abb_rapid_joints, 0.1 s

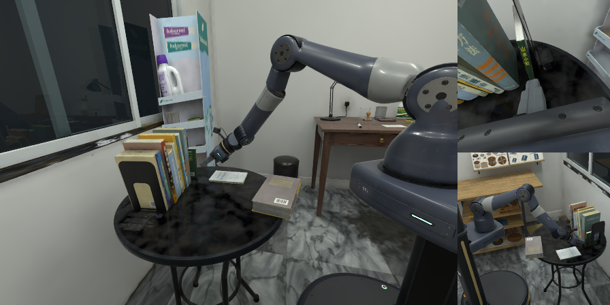R joints 61 77 63 -76 -31 51, 489 -548 65, 75 -33 -58, -41 -91 -1, 0. Torso joints 501. Base. Camera 589 306 390, -24 -92 -31, -96 26 -4
MoveAbsJ [61.0,76.5,63.2,-76.0,-30.6,50.7], vmax, fine, tool0;
g_MoveTo 0.0;
Set_torso [501.0];
Set_base [0.0,0.0,0.0];

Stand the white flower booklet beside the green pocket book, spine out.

MoveAbsJ [60.8,76.7,62.6,-76.4,-30.3,51.5], vmax, fine, tool0;
g_MoveTo 0.5;
Set_base [0.1,0.0,0.0];
